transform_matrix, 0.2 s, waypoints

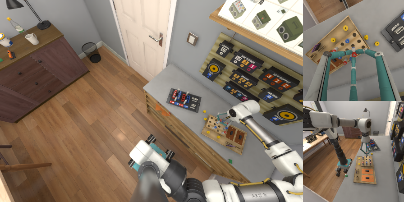R 569 -236 128, 1 0 -100, 84 54 1, 12, tips 0 -10 199, 12 7 199, -11 6 199. Base. Camera 50 29 1045, 31 26 -92, 63 -77 -1
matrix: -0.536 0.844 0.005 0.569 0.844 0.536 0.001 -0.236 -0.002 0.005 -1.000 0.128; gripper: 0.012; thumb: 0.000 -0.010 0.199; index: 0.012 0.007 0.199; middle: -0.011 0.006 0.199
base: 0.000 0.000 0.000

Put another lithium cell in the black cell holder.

matrix: -0.434 0.901 0.006 0.580 0.901 0.434 0.008 -0.133 0.004 0.009 -1.000 0.167; gripper: 0.000; thumb: 0.000 0.002 0.194; index: -0.006 -0.004 0.192; middle: 0.006 -0.004 0.192
base: 0.000 0.001 0.000
